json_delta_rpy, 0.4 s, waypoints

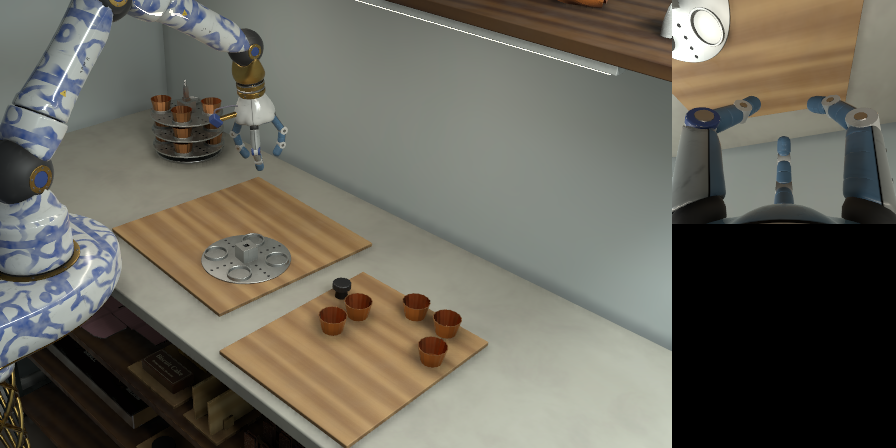R 605 17 146, 12 -3 -99, 69 72 7, 61, tips 0 -38 146, 33 19 146, -33 19 146. Base. Camera -446 -1213 917, 63 59 -50, 70 -71 4

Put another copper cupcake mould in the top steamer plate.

{"arm": {"position": {"x": -14.8, "y": -149.9, "z": -14.2}, "rotation": {"roll": -1.3, "pitch": 0.2, "yaw": -1.6}, "thumb": {"thumb_x": 0.0, "thumb_y": -0.1, "thumb_z": 0.0}, "index": {"index_x": -0.2, "index_y": -0.6, "index_z": -0.1}, "middle": {"middle_x": -0.1, "middle_y": 0.1, "middle_z": 0.0}}, "base": {"forward": 0.0, "left": -0.1, "turn_left": 0.0}}
